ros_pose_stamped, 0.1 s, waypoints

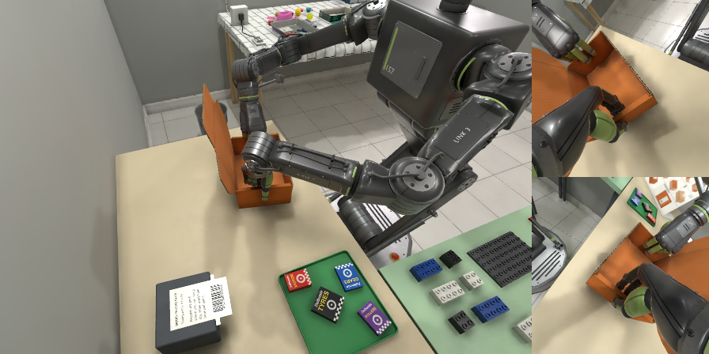R 474 -123 835, -1 -15 -99, 7 99 -15, 3, tips 15 36 124, 22 55 124, 1 53 124, -10 43 56, -22 42 51. L 524 91 823, 5 23 -97, 21 95 23, 4, tips 16 -36 123, 23 -56 123, 6 -56 123, -10 -43 56, -22 -41 51. Base. Camera 684 554 1415, -23 -65 -73, -94 33 1
right_pose: {position: {x: 0.4737, y: -0.1230, z: 0.8353}, orientation: {x: -0.035, y: -0.997, z: 0.075, w: 0.001}}
right_gripper: {position: 0.0032}
right_thumb: {thumb_x: 0.0152, thumb_y: 0.0357, thumb_z: 0.1241}
right_index: {index_x: 0.0223, index_y: 0.0550, index_z: 0.1245}
right_middle: {middle_x: 0.0013, middle_y: 0.0527, middle_z: 0.1235}
right_ring: {ring_x: -0.0105, ring_y: 0.0426, ring_z: 0.0558}
right_little: {little_x: -0.0219, little_y: 0.0417, little_z: 0.0506}
left_pose: {position: {x: 0.5243, y: 0.0910, z: 0.8225}, orientation: {x: 0.110, y: 0.987, z: 0.117, w: 0.014}}
left_gripper: {position: 0.0043}
left_thumb: {thumb_x: 0.0158, thumb_y: -0.0364, thumb_z: 0.1226}
left_index: {index_x: 0.0233, index_y: -0.0557, index_z: 0.1234}
left_middle: {middle_x: 0.0056, middle_y: -0.0556, middle_z: 0.1226}
left_ring: {ring_x: -0.0104, ring_y: -0.0425, ring_z: 0.0560}
left_little: {little_x: -0.0218, little_y: -0.0414, little_z: 0.0512}
base: {forward: 0.0000, left: 0.0000, turn_left: 0.000}

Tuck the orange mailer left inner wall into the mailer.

right_pose: {position: {x: 0.4723, y: -0.1235, z: 0.8269}, orientation: {x: -0.030, y: -0.997, z: 0.073, w: 0.002}}
right_gripper: {position: 0.0000}
right_thumb: {thumb_x: 0.0191, thumb_y: 0.0688, thumb_z: 0.1082}
right_index: {index_x: 0.0202, index_y: 0.0404, index_z: 0.1179}
right_middle: {middle_x: 0.0047, middle_y: 0.0407, middle_z: 0.1170}
right_ring: {ring_x: -0.0098, ring_y: 0.0421, ring_z: 0.0562}
right_little: {little_x: -0.0212, little_y: 0.0408, little_z: 0.0512}
left_pose: {position: {x: 0.5239, y: 0.0901, z: 0.8118}, orientation: {x: 0.105, y: 0.988, z: 0.115, w: 0.009}}
left_gripper: {position: 0.0000}
left_thumb: {thumb_x: 0.0177, thumb_y: -0.0604, thumb_z: 0.1121}
left_index: {index_x: 0.0213, index_y: -0.0467, index_z: 0.1204}
left_middle: {middle_x: 0.0052, middle_y: -0.0489, middle_z: 0.1200}
left_ring: {ring_x: -0.0105, ring_y: -0.0431, ring_z: 0.0560}
left_little: {little_x: -0.0210, little_y: -0.0404, little_z: 0.0523}
base: {forward: 0.0000, left: 0.0001, turn_left: 0.001}
